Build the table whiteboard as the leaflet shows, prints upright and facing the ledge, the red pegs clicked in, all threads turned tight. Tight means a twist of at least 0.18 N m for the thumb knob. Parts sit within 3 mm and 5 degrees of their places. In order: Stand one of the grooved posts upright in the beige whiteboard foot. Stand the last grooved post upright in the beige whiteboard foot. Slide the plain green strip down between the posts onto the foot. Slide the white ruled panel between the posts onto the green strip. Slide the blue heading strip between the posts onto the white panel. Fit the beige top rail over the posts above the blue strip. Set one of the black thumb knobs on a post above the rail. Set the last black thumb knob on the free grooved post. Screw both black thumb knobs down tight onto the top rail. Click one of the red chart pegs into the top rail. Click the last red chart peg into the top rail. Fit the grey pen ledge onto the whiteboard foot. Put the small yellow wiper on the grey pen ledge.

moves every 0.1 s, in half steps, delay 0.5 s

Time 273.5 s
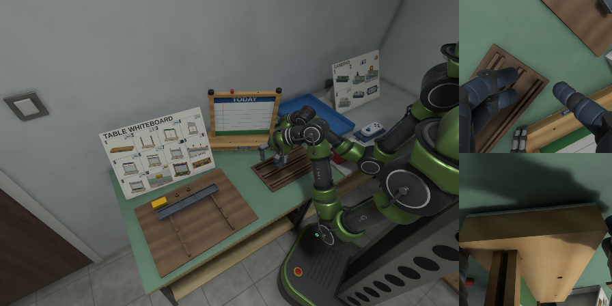C547 R559712475453588498505500400126t500424646i512573647m488574647e656688414 L540671398478597510412476540034t500526646i512475647m488475647e592687335

R551438540490504504500
R556448564485508505500
R559458585479510508500
R561466597475512510500
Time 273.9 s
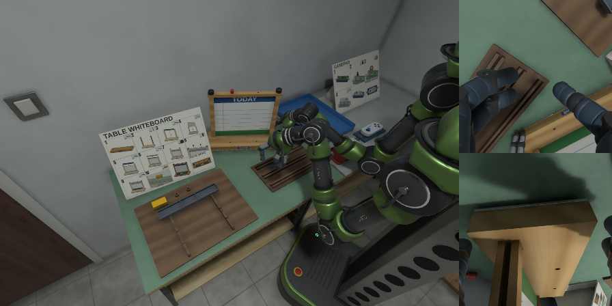C547 R562707475453588498505500400126t500426646i512573647m488574647e657688414 L540671398478597510412476540034t500526646i512475647m488475647e592687335

R565470605473514511500
R563470605473514511500
R549474597473514509500
R527478585471514509500
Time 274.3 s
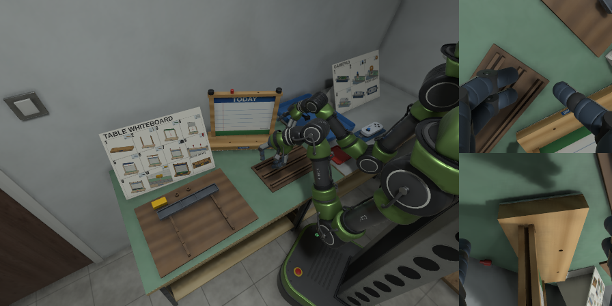C547 R570697480452587495503496400126t500425646i512573647m488574647e656687416 L540671398478597510412476540034t500526646i512475647m488475647e592687335

R484486562467516508500
R444492540465516508500
R408498520463518506500
R388502507461518507500
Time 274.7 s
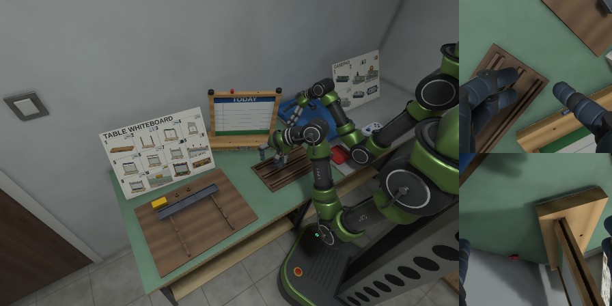C547 R580691497446583485497480402126t500425646i512573647m488574647e653685427 L540671398478597510412476540034t500526646i512475647m488475647e592687335

R379504502461518507500
R376506499461518507500
R382506496465516506500
R387504493471516507500
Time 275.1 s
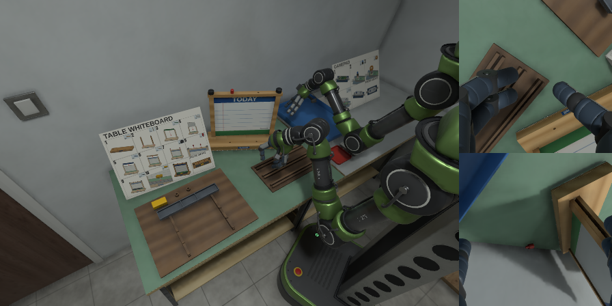C547 R580689509440576475490462408126t500425646i512573647m488574647e648681440 L540671398478597510412476540034t500526646i512475647m488475647e592687335

R396502487477514506500
R404502484483512507500
R409502481487510506500
R411504479489510506500
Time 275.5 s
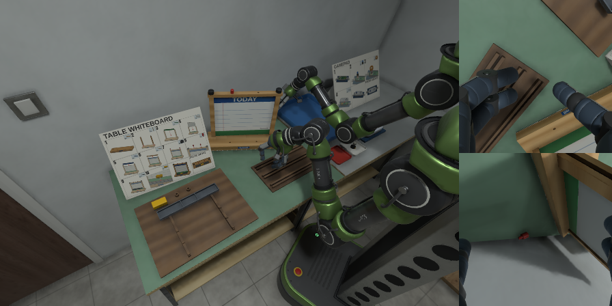C547 R560689510434567465483442421126t500425646i512573647m488574647e639674449 L540671398478597510412476540034t500526646i512475647m488475647e592687335

R413502478489510506500
R413504478489510506500
R415502478489510508500
R422502481491510508500
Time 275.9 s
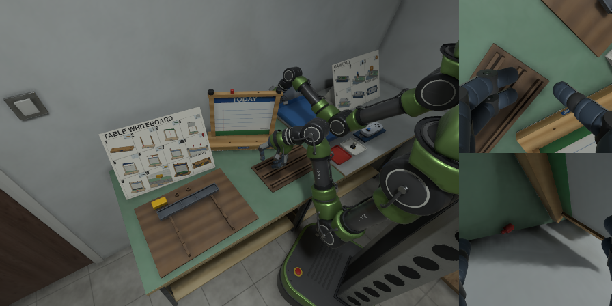C547 R542690509429559461479429432126t500425646i512573647m488574647e630668453 L540671398478597510412476540034t500526646i512475647m488475647e592687335

R436502483493508505500
R455500487494506503500
R474500492
hold
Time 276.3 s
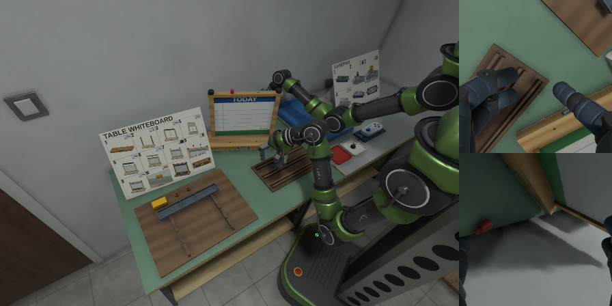C547 R527691505425553461478424439126t500425646i512573647m488574647e623663454 L540671398478597510412476540034t500526646i512475647m488475647e592687335

hold
hold
hold
hold
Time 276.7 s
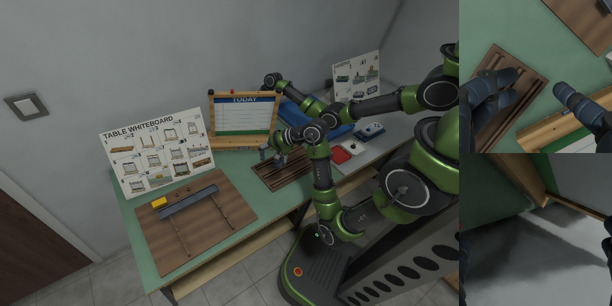C547 R515692503422549462478420444126t500425646i512573647m488574647e617659455 L540671398478597510412476540034t500526646i512475647m488475647e592687335

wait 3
R498502500
R494508501
R486516502
R480520503
R479524506
R484522503
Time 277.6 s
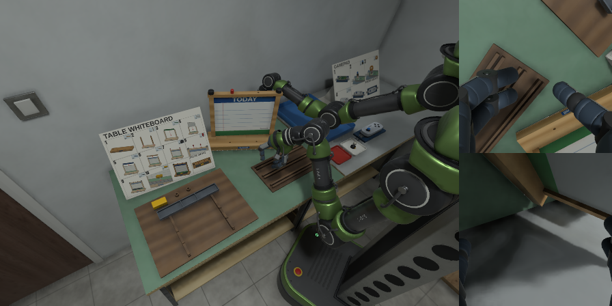C547 R513692503421548462478420444126t500425646i512573647m488574647e616658455 L540671398478597510412476540034t500526646i512475647m488475647e592687335

R492522501
R498516498
R503512495
R507506493
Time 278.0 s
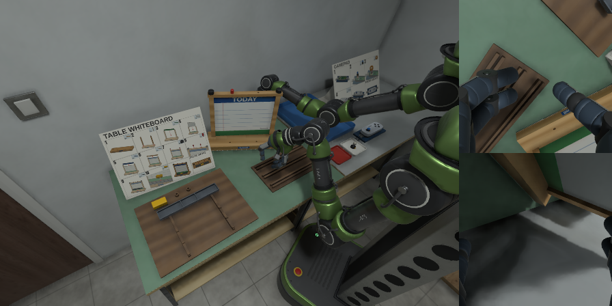C547 R511695503421548462478420444126t500425646i512573647m488574647e615657456 L540671398478597510412476540034t500526646i512475647m488475647e592687335

R511504492
R513500492
R513498492
R514498489t500499499
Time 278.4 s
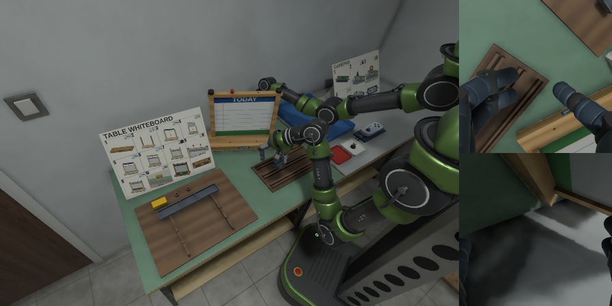C547 R509698504421548462478420444126t500425646i512573647m488574647e613654457 L540671398478597510412476540034t500526646i512475647m488475647e592687335

R514500489
R514500489
R515498491498500498500t500498499
R515496491493500497500t500499500
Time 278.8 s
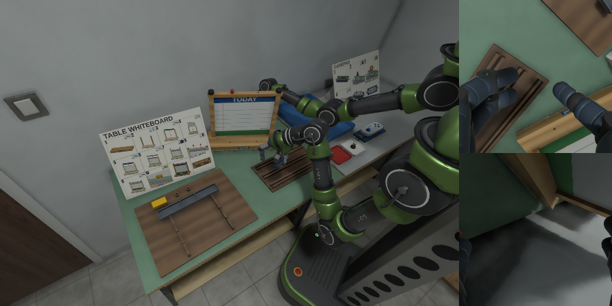C547 R511699503421548462478420444126t500426646i512573647m488574647e614656456 L540671398478597510412476540034t500526646i512475647m488475647e592687335

R517494491491500495500
R519494491487498494500
R519494491486498492500t500501500
R519494493486498492500
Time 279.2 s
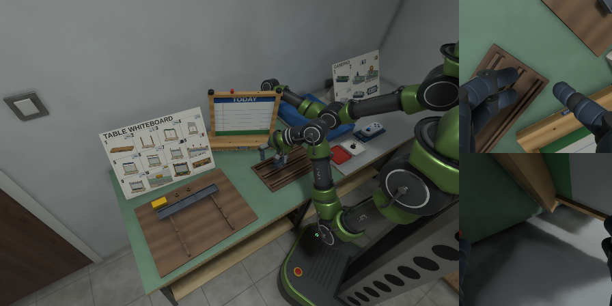C547 R513699502421549462478420444126t500425645i512573647m488574647e616659454 L540671398478597510412476540034t500526646i512475647m488475647e592687335

R519496493486498492500
R521496490488498492500
R521496490488498492500
R518496489488498492500
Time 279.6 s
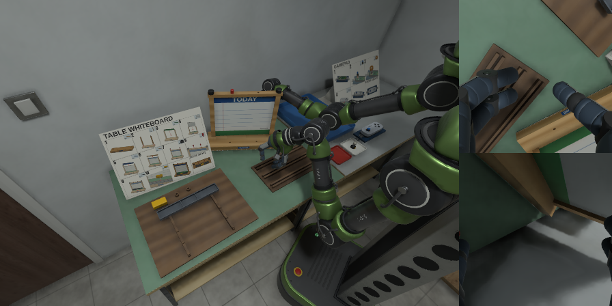C547 R516699500423549459476418449126t500424645i512573647m488574647e617659454 L540671398478597510412476540034t500526646i512475647m488475647e592687335

R517496491490498491500
R513498492493498493500
hold
R504498497498498498500
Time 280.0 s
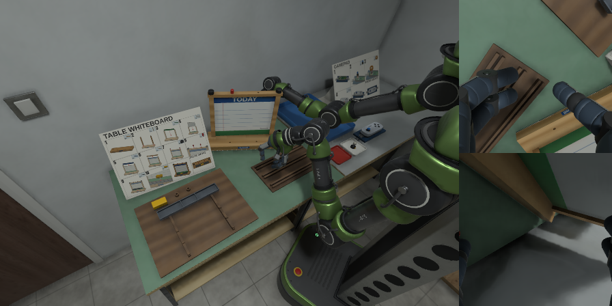C547 R519699499426549455472415454126t500425645i512573647m488574647e617658456 L540671398478597510412476540034t500526646i512475647m488475647e592687335

hold
hold
hold
hold
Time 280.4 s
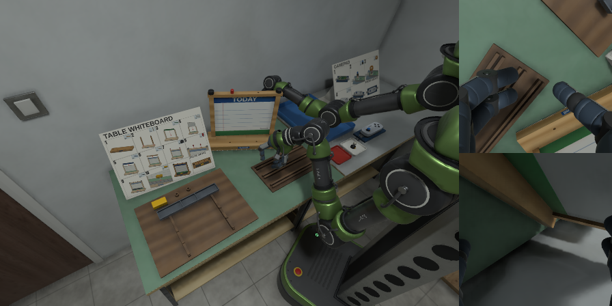C547 R521698498428550451469414459126t500425645i512573647m488574647e617658456 L540671398478597510412476540034t500526646i512475647m488475647e592687335

hold
hold
hold
hold
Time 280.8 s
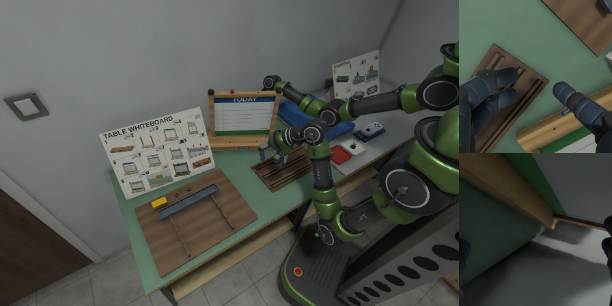C547 R521698498429550450469414459126t500425645i512573647m488574647e617657457 L540671398478597510412476540034t500526646i512475647m488475647e592687335

hold
hold
hold
R504492499t500507500i500494500m500493500
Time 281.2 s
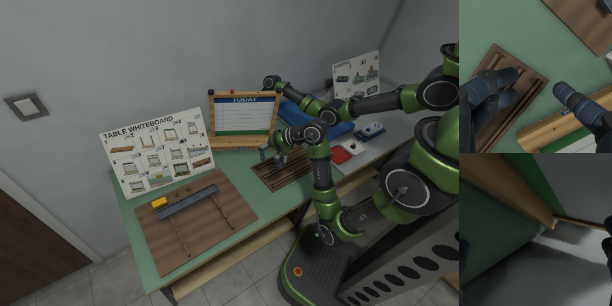C547 R521698498429550450469414459126t500425645i512573647m488574647e617657457 L540671398478597510412476540034t500526646i512475647m488475647e592687335

R509486503t500513500i500489500m500488500
R515480506504496501500t500512500i500489500m500489500
R522478510511492502500t500511499i500490499m500490499
R527482514519484503500t500512500i500490500m500490500
R531486515525478502500t500512500i500489500m500489500
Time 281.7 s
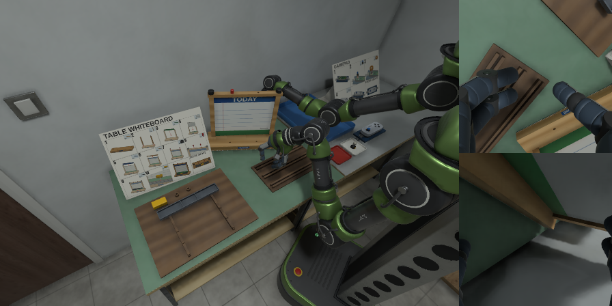C547 R521698498429550450469414459126t500425645i512573647m488574647e617657457 L540671398478597510412476540034t500526646i512475647m488475647e592687335

R531492515531472503500t500513500i500489500m500488500
R531496515533470502500t500512500i500489500m500489500
R531498513535468504500t500512500i500489500m500489500
R531498515535468504500t500512500i500489500m500488500
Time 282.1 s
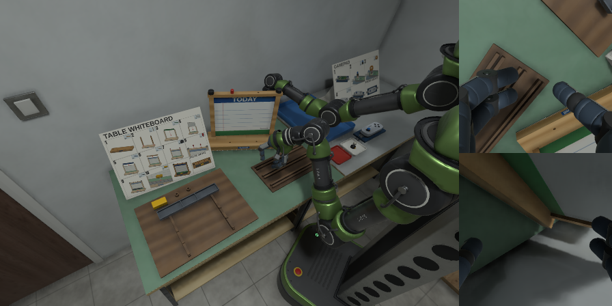C547 R523696499429550450470415457104t500439645i512561647m488561647e618658457 L540671398478597510412476540034t500526646i512475647m488475647e592687335

R531496515535468504500t500512500i500488500m500488500
R531498515535468504500t500512500i500488500m500488500
R531500513535468504500t500511500i500488500m500488500
R529500513535468504500t500505500i500489500m500489500
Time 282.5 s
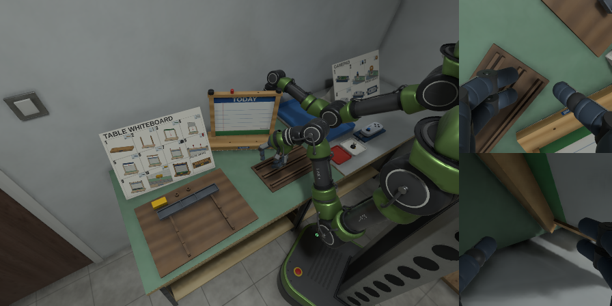C547 R528695502436557449479423440076t500454645i512548647m488547647e620659457 L540671398478597510412476540034t500526646i512475647m488475647e592687335

R529500513537470504500t500504500i500494500m500494500
R529502513535470504500i500499500m500499500
R527502514535468504500t500508498i500496498m500496498
R527502514535468504500t500501500i500498500m500498500
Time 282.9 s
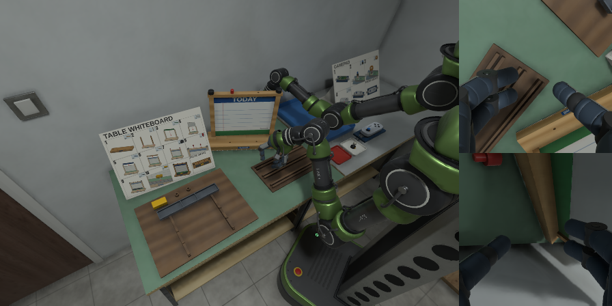C547 R533695505444566450493436423048t500468646i512534647m488534647e622661456 L540671398478597510412476540034t500526646i512475647m488475647e592687335

R526502512535468504500i500498500m500499500
R526502512536468506500
R526502512536468506500
R526502512535468504500
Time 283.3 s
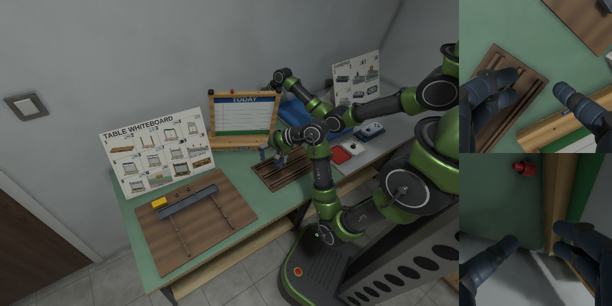C547 R538695507451575455509454412033t500475646i512525647m488525647e624664454 L540671398478597510412476540034t500526646i512475647m488475647e592687335

R526502510535470504500
R524502510533472504500
R520500509527478504500
R515500506519484503500
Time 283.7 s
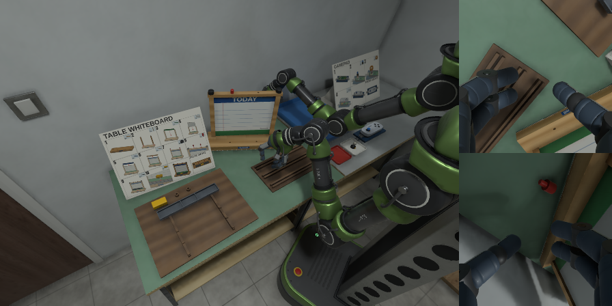C547 R543696510456582463527472408029t500477645i512523647m488523647e627668452 L540671398478597510412476540034t500526646i512475647m488475647e592687335

hold
hold
R502498498502498500500
hold
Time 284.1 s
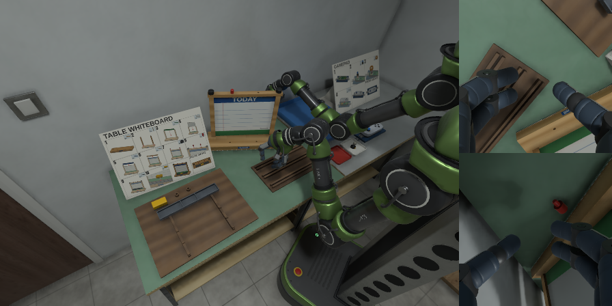C547 R547697512460587472544492411029t500476645i512523647m488523647e631671449 L540671398478597510412476540034t500526646i512475647m488475647e592687335

hold
hold
R497504494492498503500t500501500i500499500m500499500
R496512489485496507500t500504499i500497499m500497499
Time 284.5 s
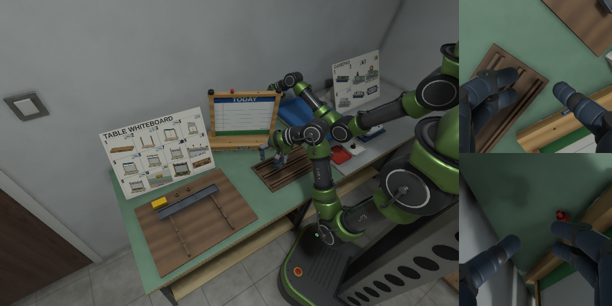C547 R549697513461589477550500414029t500476645i512523647m488523647e633672448 L540671398478597510412476540034t500526646i512475647m488475647e592687335

R492522479475494510500t500503500i500497500m500497500
R489528473467492512500i500498500m500499500
R487532470462492515500t500504499i500496500m500497500
R486534468460492515500t500501500i500499500m500499500
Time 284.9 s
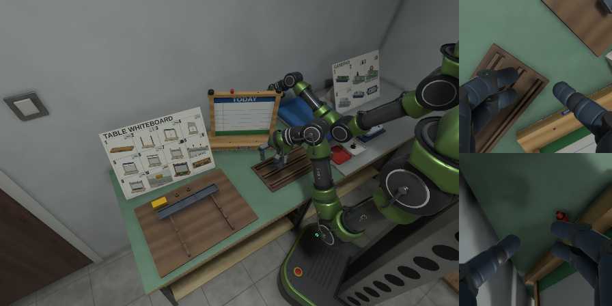C547 R549697513461589477551500414029t500476645i512523647m488523647e633673448 L540671398478597510412476540034t500526646i512475647m488475647e592687335

R484536466460490517500t500504499i500497499m500497499
R486534468462490517500t500500501i500499500m500499500
R489530471466492514500t500503499i500497499m500497499
R492522477473494511500t500498501i500501501m500500501
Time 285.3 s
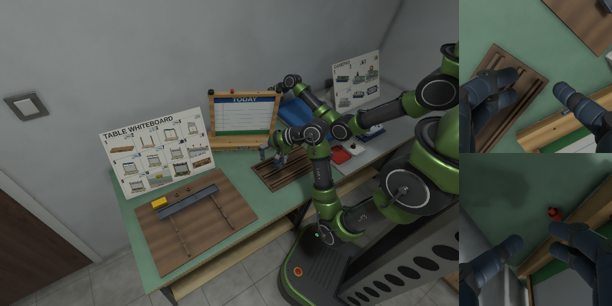C547 R547701510458583463554490417024t500479645i512520646m488521646e633672449 L540671398478597510412476540034t500526646i512475647m488475647e592687335

R493512485i500501501
R499504492492498503500
R499500496
hold
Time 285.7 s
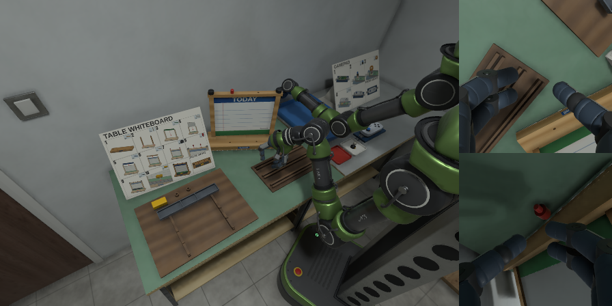C547 R544707504453568443560477424019t500482645i512518646m488518646e633670453 L540671398478597510412476540034t500526646i512475647m488475647e592687335

hold
hold
R501502494
R500508490
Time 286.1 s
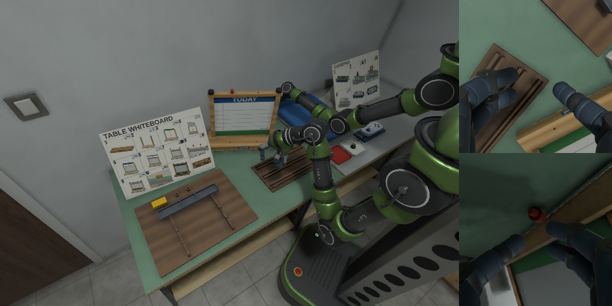C547 R543709502452560436563472427021t500481646i512519647m488519647e632668455 L540671398478597510412476540034t500526646i512475647m488475647e592687335

R499516482
R499520480502500500500
R499520480
R497518484
R498514488
R498510490
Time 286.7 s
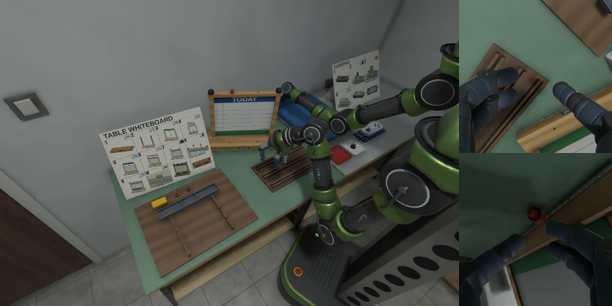C547 R543710502452560436563472427021t500481646i512519647m488519647e632668455 L540671398478597510412476540034t500526646i512475647m488475647e592687335

hold
hold
R502500498
Rt500505500i500494500m500495500
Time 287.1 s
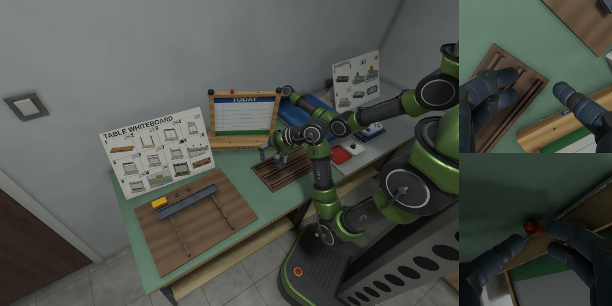C547 R543713499452560436563473427021t500481646i512519647m488519647e633670452 L540671398478597510412476540034t500526646i512475647m488475647e592687335

hold
Rt500505500i500494500m500494500
Rt500505500i500494500m500494500
Rt500501500i500499500m500494500
Ri500499499m500494499
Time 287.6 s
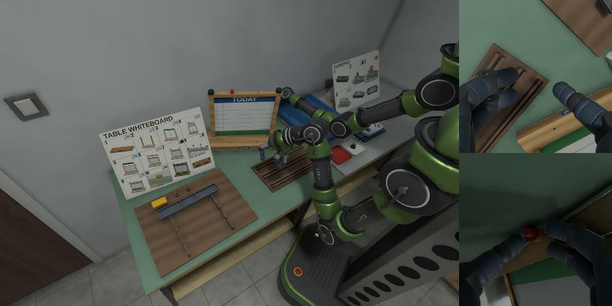C547 R543715498452560436563473427021t500481646i512519647m488519647e633670452 L540671398478597510412476540034t500526646i512475647m488475647e592687335

Rm500494500
Rt500503499i500496499m500499500
Rt500506498i500494498m500498499
Rt500508497i500492498m500497498
